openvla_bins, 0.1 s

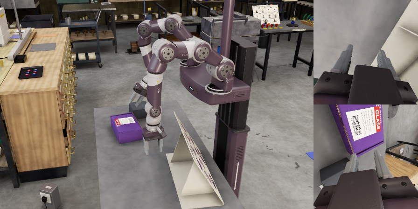R -145 -9 1961, -53 82 20, -78 -38 -50, 40. L -16 221 1514, 0 89 45, 94 -15 31, 60. Base. Camera 1026, -1 -89 -45

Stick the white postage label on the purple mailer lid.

done
